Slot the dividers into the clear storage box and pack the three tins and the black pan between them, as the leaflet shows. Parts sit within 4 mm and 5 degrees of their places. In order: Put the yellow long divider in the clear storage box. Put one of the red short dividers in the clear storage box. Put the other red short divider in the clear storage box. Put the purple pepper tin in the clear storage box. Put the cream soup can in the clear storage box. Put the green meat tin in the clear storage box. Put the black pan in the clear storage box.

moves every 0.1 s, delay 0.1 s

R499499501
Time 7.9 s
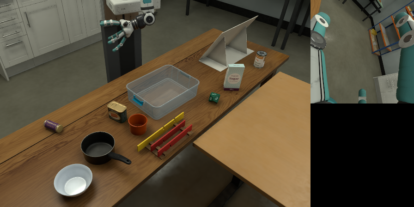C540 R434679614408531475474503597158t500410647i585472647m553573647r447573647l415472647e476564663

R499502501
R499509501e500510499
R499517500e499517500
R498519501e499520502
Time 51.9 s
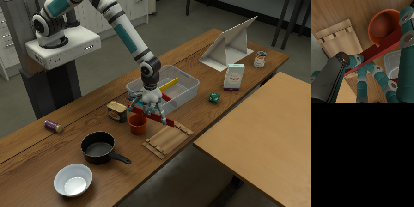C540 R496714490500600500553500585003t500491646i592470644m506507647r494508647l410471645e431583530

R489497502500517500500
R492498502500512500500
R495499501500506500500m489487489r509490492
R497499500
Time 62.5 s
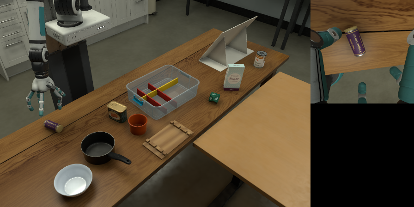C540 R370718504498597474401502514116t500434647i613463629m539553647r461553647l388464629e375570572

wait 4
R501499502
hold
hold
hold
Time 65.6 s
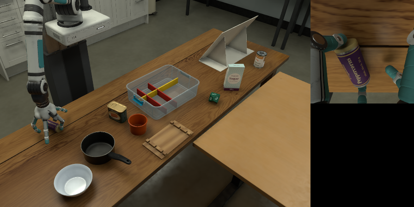C540 R371746497500600500401500513094t500446647i613463629m533545647r467545647l388464629e374597550

Rt500517497i496501504m491488498r509487498l503501503
Rt500524494i493502506m487482495r513481495l505502504
Rt500500501i501499499m502503501r500497500l499500499
Rt500497501
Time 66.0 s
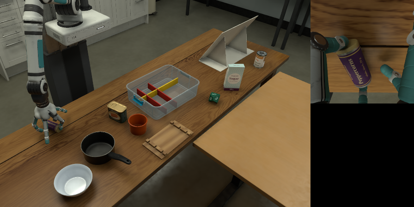C540 R371747497500600500401500513081t500451646i609464632m524533645r470546646l390464632e374597550

Ri504499496r499494500l497499498
Rt500499500r500494500
Ri501500499l499499500
Rt500501500i504499496r501495500
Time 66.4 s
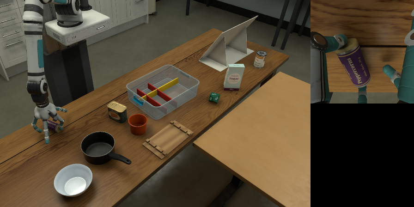C540 R371746497500600500401500513090t500446647i610464631m530541647r468544647l388464629e374597550

Rt500502500i504499496r502495500
Rt500503500
hold
Rt500504499r503495499l498500498
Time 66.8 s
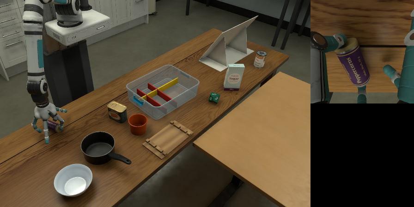C540 R371746497500600500401500513090t500446647i611464631m530542647r468543647l389463630e374597550

hold
R500497501t500504499
R500487502t500505500r503495499l497499497
R502475502500498500500r503494499
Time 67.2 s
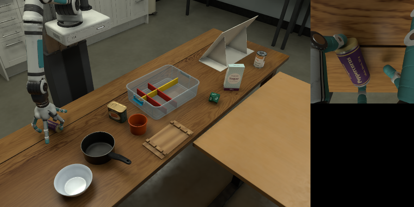C540 R371746497500600500401500513090t500446647i611464631m530542647r469543647l389464631e374597550

R512466506500493500500
R525462511500487500500t500506499r503494499l498499498
R539467516500479500500
R548475520500473500500r504493499
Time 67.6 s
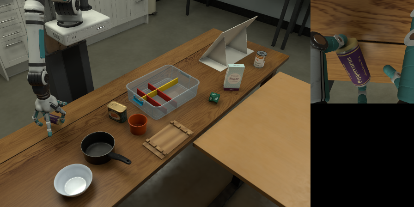C540 R376734499500600500400500503089t500447647i611464631m530542647r469543647l388464630e377587556

R552482522500471500500t500506499
R552486522500471500500
R551488521501471499500
R551489521501471499500t500506499r504492499
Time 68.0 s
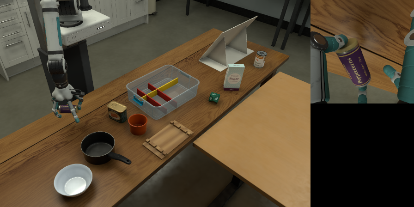C540 R397725508500600500407499463089t500447647i611464631m530542647r469544647l387463629e389578564

R551490521500471500500
R551491521500471500500r504491498
R550491521501471499500
R550492520501471499500t500507499r503490498
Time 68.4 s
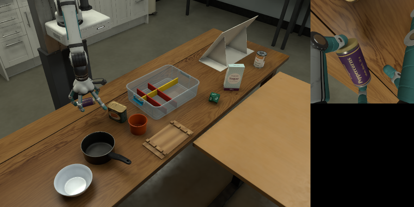C540 R419721516499600500431499427089t500448647i611464631m530542647r470544647l387463629e400574571

R550492520500471499500
R551492520500471499500
R551491521500471499500
R551492521501471500500r504490499
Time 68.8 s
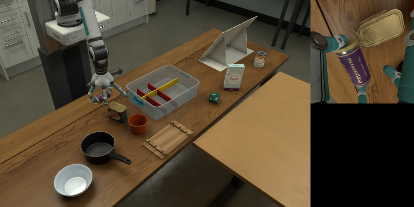C540 R441718525500600500468500405089t500447647i611464631m530542647r469543646l387463629e410573577

R552492521500471500500
R552492521500471499500t500508499
R553493521501471499500r505489499
R553496521501471500500
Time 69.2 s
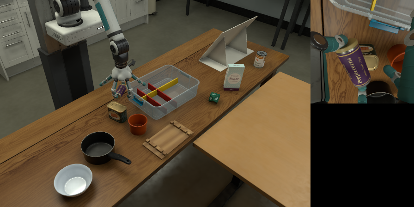C540 R463715534499600500511500401089t500447647i611464631m530542647r469543647l387463629e420574583

R554499522500471500500
R555500522500471499500
R555502522501471499500r505488498
R555503522501471499500t500508499
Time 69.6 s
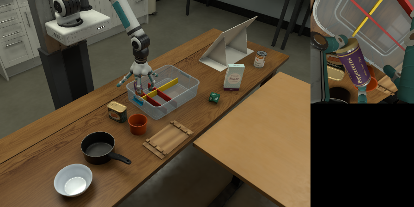C540 R487715544499600500552500415089t500448647i611464631m530542647r469543647l387463629e431579588

R550504520500474499500
R544504518500477499500t500509499r506488498
R534503514500482499500
R524502510500488499500
